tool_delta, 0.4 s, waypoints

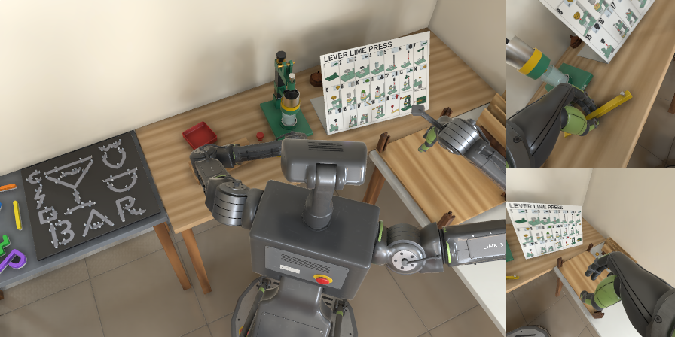R 440 948 712, -20 97 16, 61 -1 79, 30, tips 15 24 124, 24 70 125, 7 69 125, -10 41 66, -22 39 60. L 135 1293 923, 2 100 0, -14 0 -99, 11, tips 15 -34 125, 24 -61 125, 6 -59 125, -10 -40 66, -21 -39 60. Base. Camera 1309, -2 83 56, 100 3 0

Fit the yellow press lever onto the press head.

R500500500500500500499t500499500i500500500m500500500r500500500l500500500 L500500500500500500489t500491497i500504499m500505498r500499499l500500499 B500500500
